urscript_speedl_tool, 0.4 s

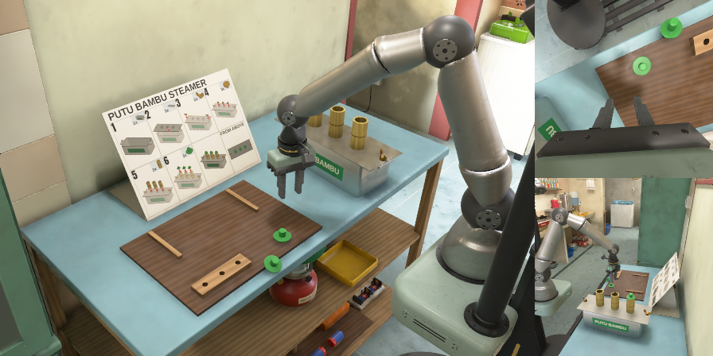R 71 786 1089, 0 100 0, -88 0 -47, 36. Camera 896, 1 57 82, 100 -2 0

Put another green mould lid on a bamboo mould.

speedl(in_tool([0.114, 0.104, 0.100, 0.00, -0.01, -0.42]), a=5)
rq_move(171)
